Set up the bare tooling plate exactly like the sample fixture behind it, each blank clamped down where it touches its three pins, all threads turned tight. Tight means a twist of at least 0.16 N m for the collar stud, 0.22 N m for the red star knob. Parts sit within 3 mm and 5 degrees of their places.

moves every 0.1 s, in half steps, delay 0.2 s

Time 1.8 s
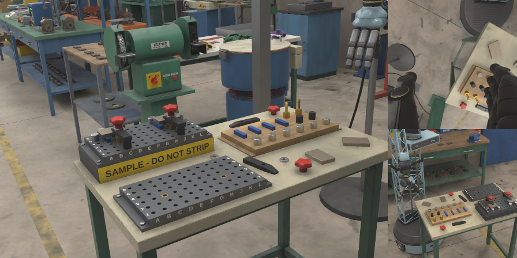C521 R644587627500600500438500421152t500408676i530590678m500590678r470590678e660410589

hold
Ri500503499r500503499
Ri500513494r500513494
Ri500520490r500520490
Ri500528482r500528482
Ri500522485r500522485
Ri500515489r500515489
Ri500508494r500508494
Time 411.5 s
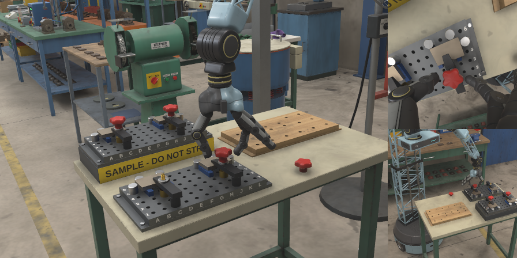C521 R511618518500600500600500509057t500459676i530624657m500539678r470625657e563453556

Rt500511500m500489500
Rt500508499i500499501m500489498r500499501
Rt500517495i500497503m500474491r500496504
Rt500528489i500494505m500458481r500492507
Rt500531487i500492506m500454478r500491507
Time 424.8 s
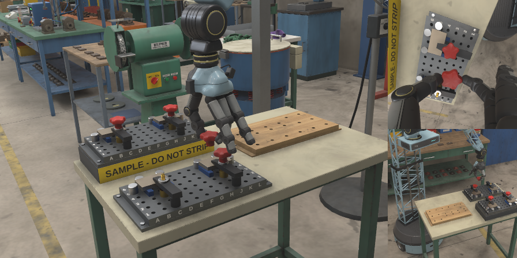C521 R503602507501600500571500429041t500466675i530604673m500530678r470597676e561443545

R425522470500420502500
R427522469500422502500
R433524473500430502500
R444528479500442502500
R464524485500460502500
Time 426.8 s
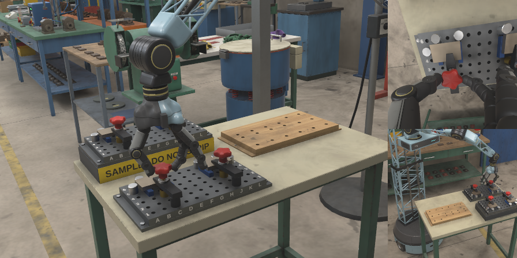C521 R472617495500600500594500534041t500466675i530605672m500530678r470595676e551477542

R500500498500576500500e479438427
R500500500502594500500
R500500500502594500500
R500500502500594500500
R500500502500594500500
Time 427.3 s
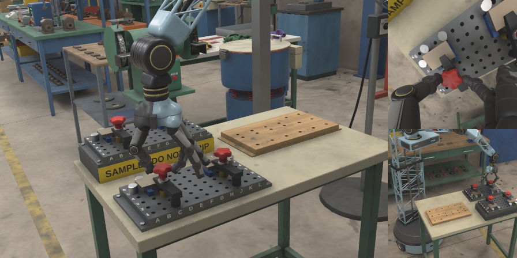C521 R472617495500600500598500483040t500466675i530605672m500530677r470595676e548468532

R500500502500596500500
R500500502500598500500
R500500502500598500500
R500500502500598500500
R502500502500600500500
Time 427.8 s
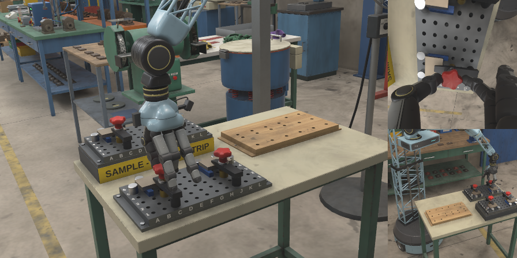C521 R472618495500600500550500413040t500466675i530605672m500530677r470595676e546463523

R502500502500602500500
R502500502500604498500
R502500502500606498500
R504500502500606500500
R504500502500606500500
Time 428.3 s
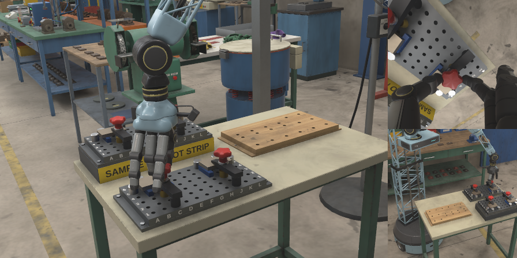C521 R472618495500600500460500408040t500467675i530605672m500530678r470595676e544459511

R504500502500608500500
R504500501500612500500
R504500501500612498500
R504500501500612498500
R504500501500612500500e498502439
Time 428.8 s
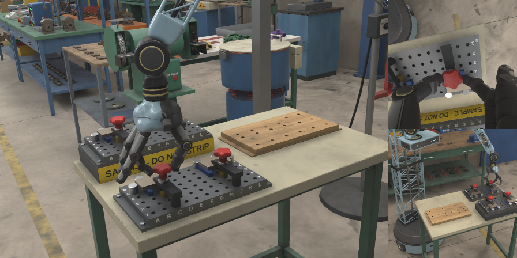C521 R472618495499600500401499483041t500467675i530605672m500531678r470595676e543457499

R504500501500610500500
R502500498500608500500
R502500498500608500500
R502500498500606500500
R502500498498606500500
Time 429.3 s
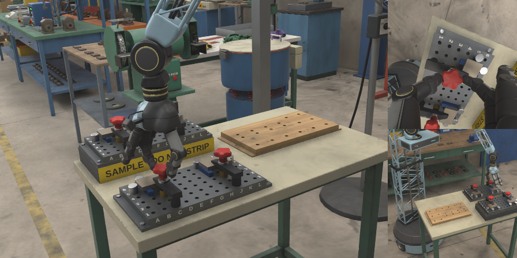C521 R472618496500600500433499574040t500467675i530605672m500531678r470595676e543458485

R502500498498604500500
R502500498500602500500
R500500498500602500500
R500500498500602500500
R500500498500600500500
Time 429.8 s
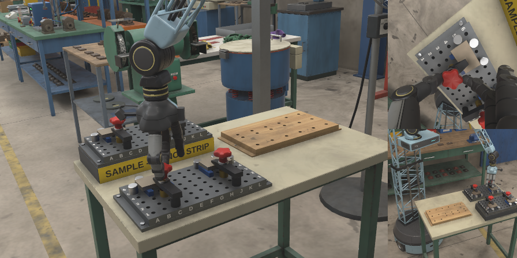C521 R472618496500600500522500597041t500467675i530605672m500531678r470595676e544461473

R500500498500598500500
R500500498500596500500e506524454
R500500498500596500500e511542431
R500500500500598500500e518564410
R500500500500598502500e522578404
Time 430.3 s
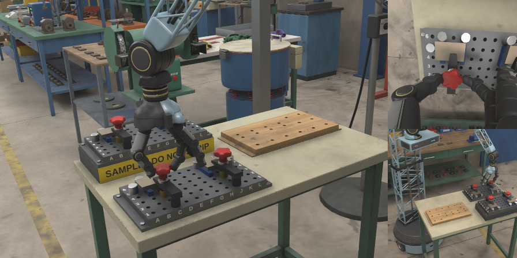C521 R472618496500600500586499550041t500467675i530605672m500531678r470595676e545466461

R500502498500594502500e526592409
R500500498500568502500e520572436
R498500498500530500500
hold
hold
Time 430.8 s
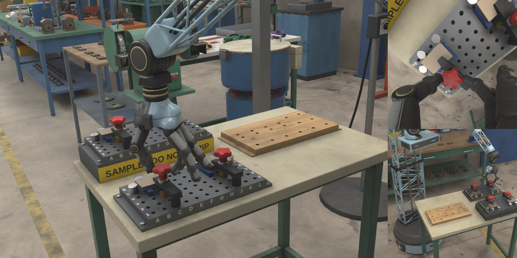C521 R472618495500600500595500469041t500467675i530605672m500531678r470595676e550485440

R500500500t500509498m500483495
Rt500504499i500501499m500492498
Rt500499500i500501500m500500501
Rm500501500
Rt500499500i500502499
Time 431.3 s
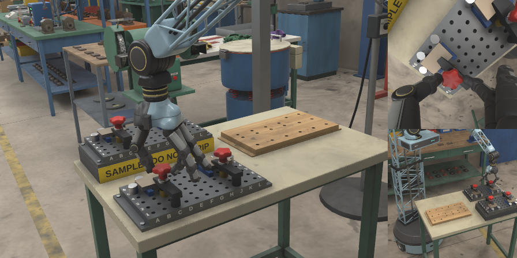C521 R472618496500600500595500468041t500467675i530604673m500531678r470595676e550486439

Rt500499500m500500499
Rt500498500m500502500r500502499
Rt500493500i500504497m500506500r500507497
Ri500510493m500507500r500518490
Ri500514490m500505500r500520488
Ri500514489m500502500r500518488
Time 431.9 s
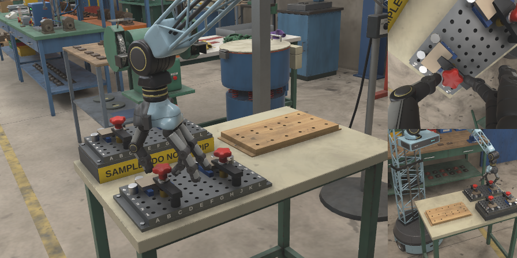C521 R472618495500600500595500469050t500462675i530607671m500536678r470599674e550485439

R502500502500472500500i500510492r500513490e491472523
R502500502500434500500i500505496r500509493e480432558
R500498502500410500500t500500501i500505496r500506495e475412586
R500496502500404500500i500503497e477414600
R498496498500404500500e482436590
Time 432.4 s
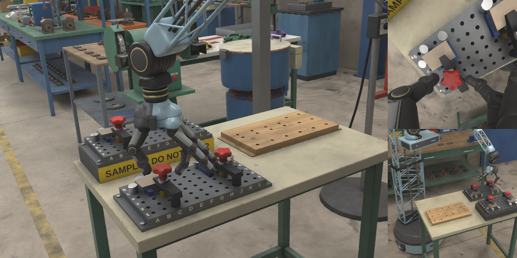C521 R472618496500600500600500499057t500459675i530622659m500539678r470622659e548479445

R498496498500404500500r500501499
R500498498500404500500
R500498500500402500500
R502498502500400500500
R500498502500400500500
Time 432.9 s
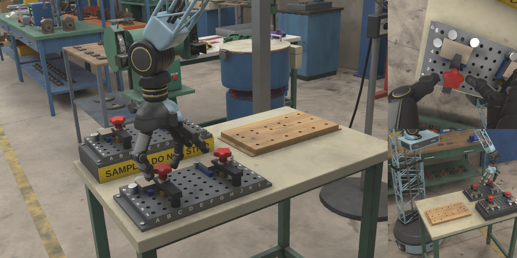C521 R472618495500600500564500577057t500459676i530625657m500539678r470624657e544464464

R500500500500400500500
R500500500500400500500
R502500502500398500500
R502498500500396500500
R502498500500394498500
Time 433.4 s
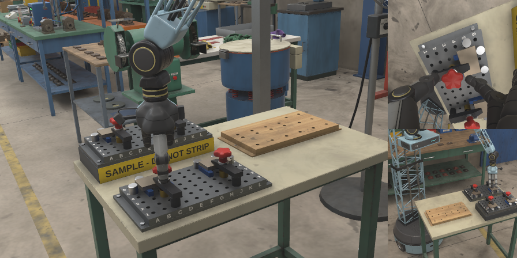C521 R472618495500600501477499597057t500459676i530625657m500539678r470624657e543460475

R500498500500394498500
R500500502498392500500
R500500500498390500500
R502500502500390500500
R500498500500390500500
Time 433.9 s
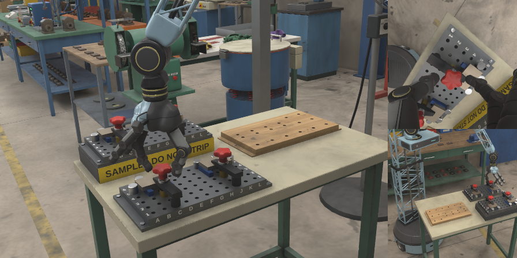C521 R472618495500600500410500544057t500459676i530625657m500539678r470624657e543458488

R502500500500390500500
R502500502500392500500
R502500500500394498500
R500498500500394498500
R500500500500394500500
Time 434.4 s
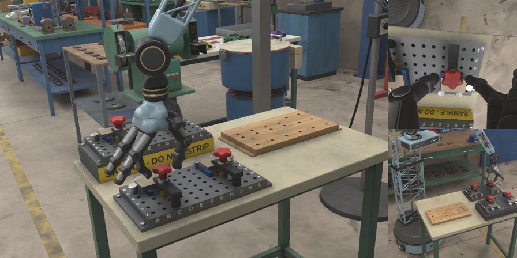C521 R472618495500600500421500439057t500459676i530625657m500539678r470624657e543458502

R500500502500396500500
R500500500498398500500
R500498500498398500500
R502500500500398500500
R500500500500400500500
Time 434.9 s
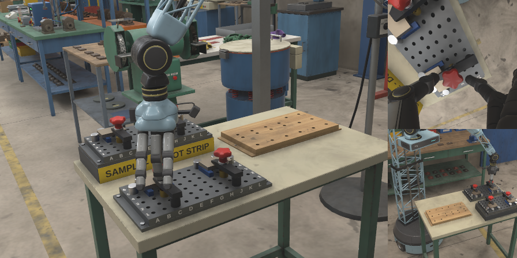C521 R472618495500600500504500400057t500459676i530625657m500539678r470624657e545461515

R500500500500402500500
R500500500500404500500
R502500500500402500500
R502502498498402500500e517548575
R502500498498400500500e526572600
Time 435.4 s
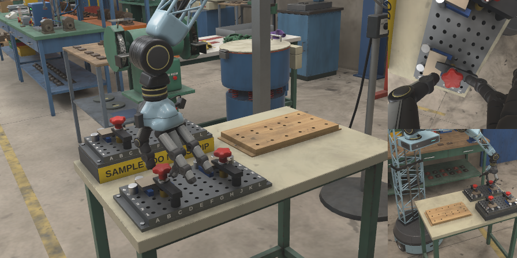C521 R472617495500600501581500442057t500459676i530625657m500539678r470624657e546465525

R501502504498402500500e531590603
R500500502500406500500e532592585
R498500500500436502500e525568558
R500500500500474502500
hold
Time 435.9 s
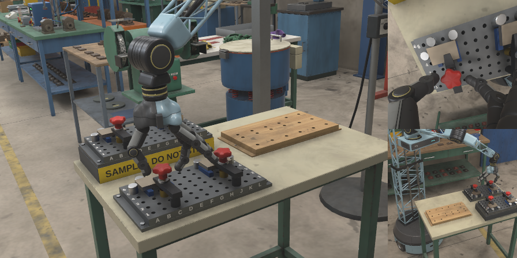C521 R472617495501600500597499526057t500459676i530625657m500539678r470624657e552483546

R500500498
Rt500502500m500499500
Rt500505500m500496500
Rt500506500m500492500
Rt500506500m500495500
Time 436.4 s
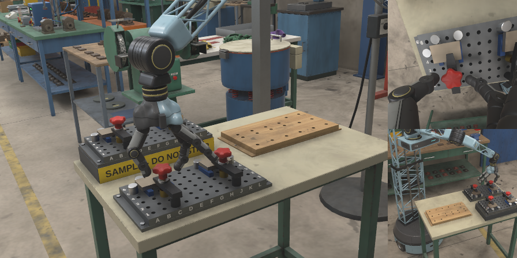C521 R472617495500600500595500530056t500460676i530625657m500539678r470624657e554486549

Rt500506500m500495500
Rt500501500m500495500
Rt500503499i500499501m500496499r500499501
Rt500507498i500494505m500491498r500495505
Rt500512497i500493506m500485496r500493506
Rt500512496i500493506m500485495r500493506
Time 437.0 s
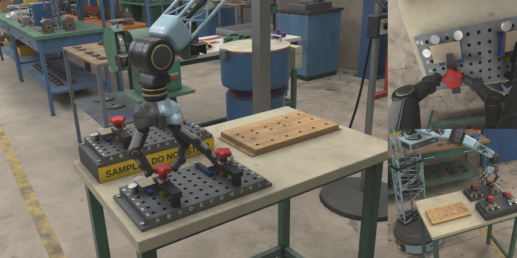C521 R472617495500600500595500530044t500465676i530625657m500531678r470624657e554486549

R502498500500502500500t500514496i500492506m500483495r500492506
R502500500500532500500i500492506r500492506e491468479
R502500500500570500500t500513497i500492506r500492506e475430442
R502498498500592500500i500492505r500492505e469406413
R502498498500600498500i500492505r500492505e469412397
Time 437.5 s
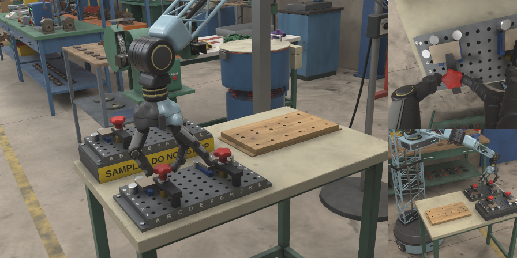C521 R472618495500600500597500522040t500466676i530614665m500530677r470614665e553484548

R500498500500602500500i500492505r500493504e476428402
R500498500500602500500i500492504r500492504
R500498500500598500500
R500498500500596498500i500496502r500494503
R500498500500598498500i500495502r500494503
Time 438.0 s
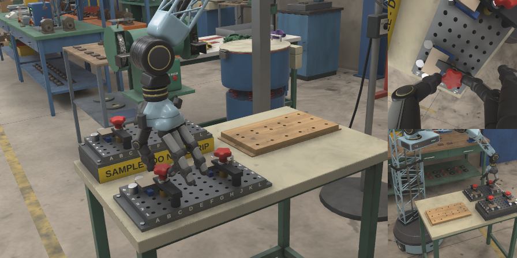C521 R472618495500600500579500439040t500466676i530603673m500530677r470603672e546465526

R500498500500598500500
R502498500500600500500
R502498500500602500500
R500498498500604500500
R500498498500606500500
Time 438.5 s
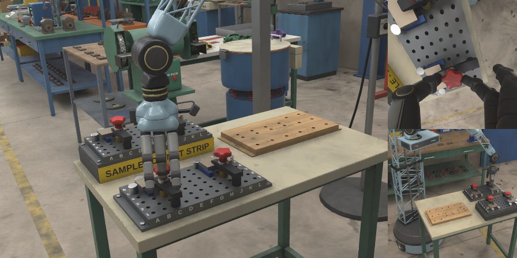C521 R472618495500600500511500401040t500466676i530596676m500530678r470596676e545461516

R500498500500606500500
R500498498500606500500
R500498498500610500500
R500498500500612500500e496496439
R500498500500612500500
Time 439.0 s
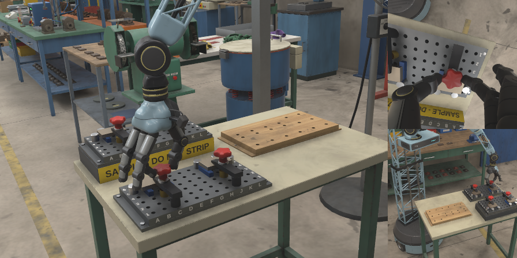C521 R472618495500600500419500442040t500466676i530595676m500530678r470595676e543458504

R500498500500610500500
R500498500500610500500
R500498500500610500500
R500498500500610500500
R500498500500608500500
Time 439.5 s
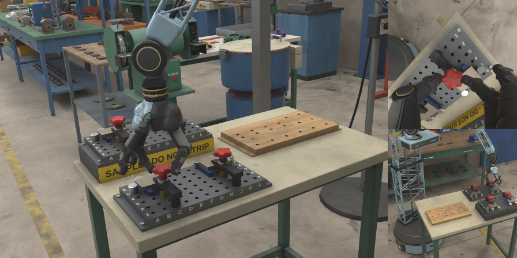C521 R472618495500600500408500539040t500466676i530595676m500530678r470595676e543458489

R500498500500606500500
R500498500500606500500
R500498500500604500500
R500498500500602500500
R500498500500600500500
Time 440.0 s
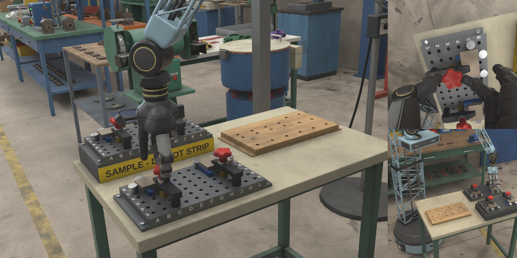C521 R472618495500600500482500598040t500466676i530595676m500530678r470595676e543460477

R500498500500598500500
R500498500500596500500
R500498500500596500500
R502498500500598500500e507528446
R504500501500600500500e515550415
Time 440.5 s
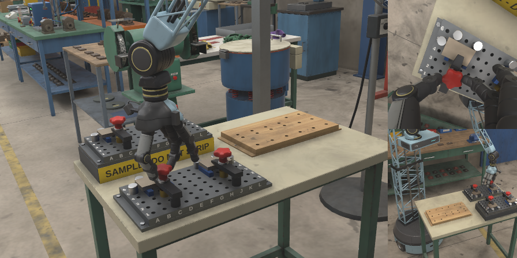C521 R472618495500600500567500575040t500466676i530595676m500530678r470595676e544464466

R502500500500600500500e521574398
R502500500500596500500e525586402
R502500500500592500500e527590415
R502498500502566500500e522568440
R502498498502530500500
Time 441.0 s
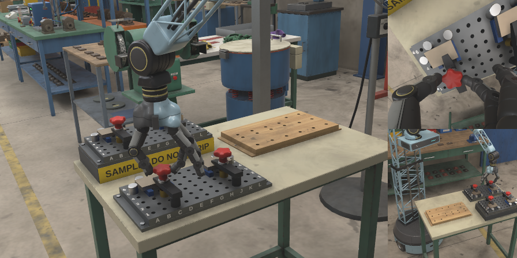C521 R472618495500600500600500503040t500466676i530595676m500530678r470595676e548478446

hold
R502498500
Rt500511497m500485496
Rt500505499m500493499
Rt500499500m500500501
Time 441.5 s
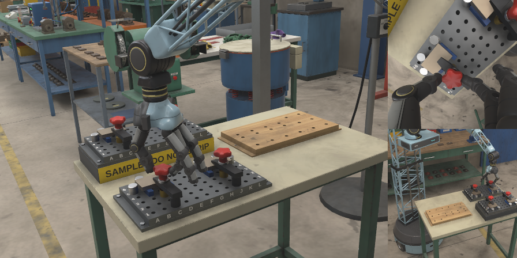C521 R472618496500600500593500464040t500466676i530595676m500530678r470595676e551487438

Rm500501500
Rt500499500
Rm500501499
Rt500499500m500502500
Rt500495500i500505497m500506500r500505497
Rt500493499i500516491m500506500r500517491
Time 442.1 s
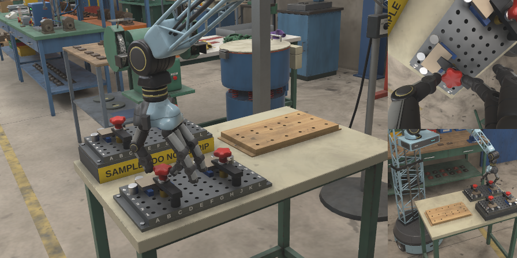C521 R472618495500600500594500465044t500464676i530595676m500532678r470595676e551487438

Ri500517491m500505500r500523486
Rt500497500i500521487m500503500r500519488
Rt500500501i500516489r500513490
R500500502500498500500t500501500i500511491r500509493
R502500502500472500500i500506495r500506495e491474521
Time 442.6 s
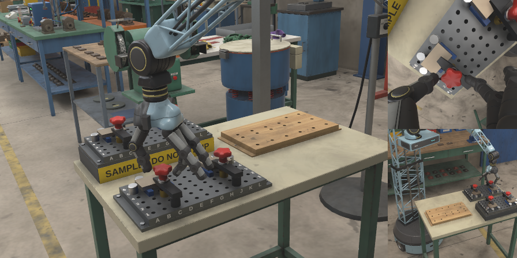C521 R472618495500600500594500465057t500458676i530615665m500538678r470617664e551487438

R502500502500434500500i500502498r500504497e479436554
R500498502500410500500i500505496e473410583
R500496502500402500500i500503497e473408603
R500498500500400500500r500501499e479424604
R498496498500400500500
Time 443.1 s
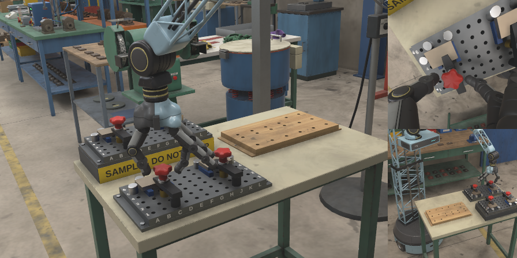C521 R472618496500600500600500504057t500459676i530623659m500539678r470624658e547476448

R498496498500402500500
R500498498500402500500
R502500500500402498500
R502500502500402498500
R500498500500400500500
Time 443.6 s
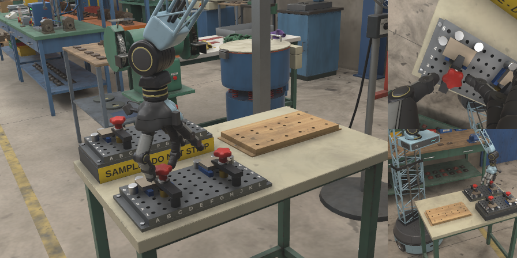C521 R472618495500600501558500582057t500459676i530625657m500539678r470625657e544463466

R500498502500398500500
R502500502498396500500
R500500500498396500500
R502498500500396500500
R502498500500394500500
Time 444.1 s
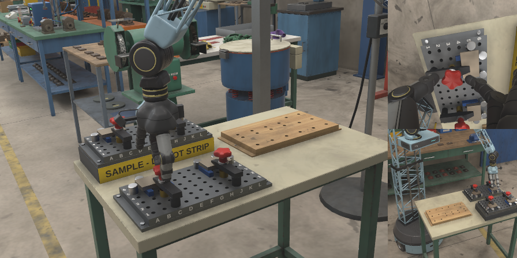C521 R472618495500600500460500592057t500459676i530625657m500539678r470625657e543459478

R500500500500392500500
R500500502500390498500
R500500500500390498500
R502500500500390500500
R502500500500390500500
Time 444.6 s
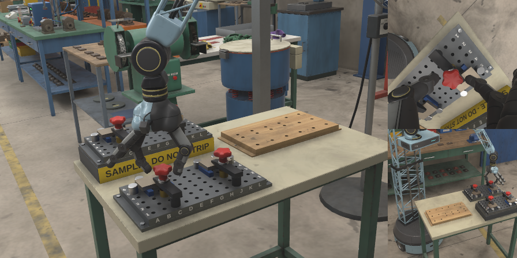C521 R472618495500600500404500527057t500459676i530625657m500539678r470625657e543458491

R502500502500392500500
R500500500498394500500
R500500500498394500500
R500500502500394500500
R500500500500396500500
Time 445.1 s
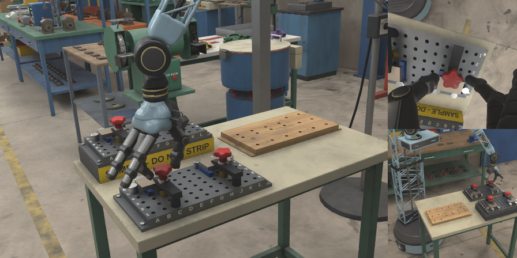C521 R472618495500600500432500426057t500459676i530625657m500539678r470625657e543458504

R500498500500398500500
R500498502500398500500
R502500500500398500500
R502502500500400500500
R500500500500402500500
